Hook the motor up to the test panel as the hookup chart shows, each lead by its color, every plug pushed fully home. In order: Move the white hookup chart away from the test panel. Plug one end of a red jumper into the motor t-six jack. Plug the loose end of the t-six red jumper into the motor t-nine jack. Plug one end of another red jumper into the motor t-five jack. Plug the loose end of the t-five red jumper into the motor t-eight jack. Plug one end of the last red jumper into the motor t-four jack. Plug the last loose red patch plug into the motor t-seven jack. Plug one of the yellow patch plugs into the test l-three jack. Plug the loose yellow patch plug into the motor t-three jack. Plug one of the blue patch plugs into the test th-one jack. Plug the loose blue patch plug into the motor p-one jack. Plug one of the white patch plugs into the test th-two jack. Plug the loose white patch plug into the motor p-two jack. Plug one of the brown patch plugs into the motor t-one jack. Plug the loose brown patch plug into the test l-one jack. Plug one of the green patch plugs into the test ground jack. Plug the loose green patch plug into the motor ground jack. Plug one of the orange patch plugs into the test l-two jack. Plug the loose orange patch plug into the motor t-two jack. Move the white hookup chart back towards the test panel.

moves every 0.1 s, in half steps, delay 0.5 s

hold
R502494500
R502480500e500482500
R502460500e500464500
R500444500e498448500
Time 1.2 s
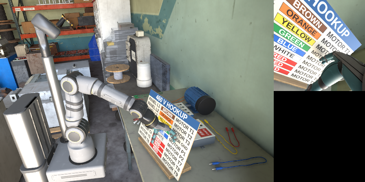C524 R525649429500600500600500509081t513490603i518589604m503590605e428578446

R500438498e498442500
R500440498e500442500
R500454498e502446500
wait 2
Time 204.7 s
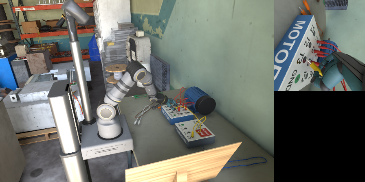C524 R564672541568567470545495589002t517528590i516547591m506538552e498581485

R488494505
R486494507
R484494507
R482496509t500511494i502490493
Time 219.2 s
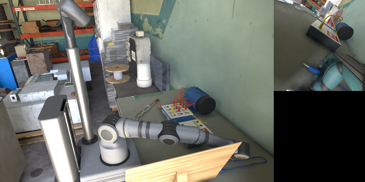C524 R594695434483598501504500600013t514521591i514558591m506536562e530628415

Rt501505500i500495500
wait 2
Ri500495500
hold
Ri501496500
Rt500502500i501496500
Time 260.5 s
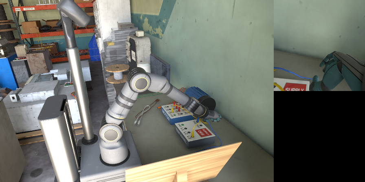C524 R598653473516589542599486492018t514518591i514561592m506536562e501574435

R441540475484414505500
R434548464484414509500
R425556450487414515500
R416562439489414519500
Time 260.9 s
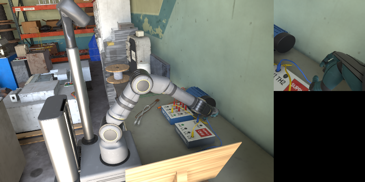C524 R595652476504592539591481536018t514518591i514561592m506536562e504576432

R410564425491414525500
R405566415494416530500
R401566405494420536500
R402568403496426540500
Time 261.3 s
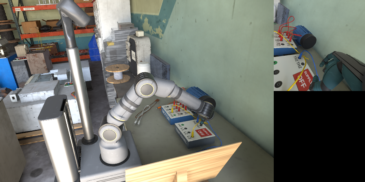C524 R585658473487595529567487573018t514518591i514561592m506536562e509580430

R411570411498436538500
R426572426500448534500
R449570449499466526500
R468566468499480516500
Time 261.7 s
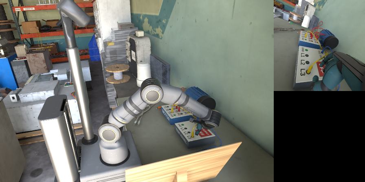C524 R571667461466593514530496595018t514518591i514561592m506536562e516587426

R485556485498490508500
R494542492
R498526498
hold
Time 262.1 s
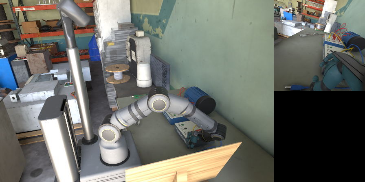C524 R557677448447585499498500600018t514518591i514561592m506536562e522596424

hold
hold
hold
R496504500500490500500
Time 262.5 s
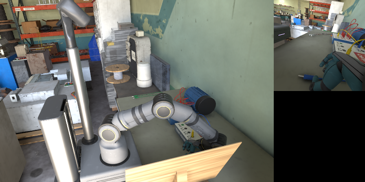C524 R555686445443582495491500600018t514518591i514561592m506536562e525601424

R492510500500478500500
R486518503500460500500
R482526505500450500500
R482532503500454502500
